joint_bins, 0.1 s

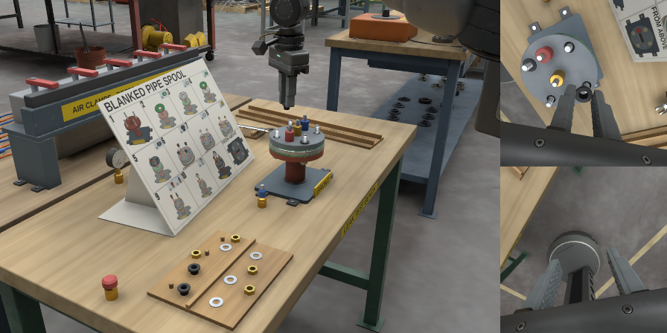R joints 130 48 -121 127 -75 21 0, 426 -330 318, 0 0 -100, -27 -96 0, 57. L joints 101 2 -117 62 -71 23 48, 629 100 203, 0 0 -100, 98 -21 0, 21. Torso joints 813. Base. Camera -201 807 541, 73 -53 -42, -59 -81 0

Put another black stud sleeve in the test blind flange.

128 128 128 128 128 128 128 133 125 125 127 123 130 128 127 37 128 128 128 128
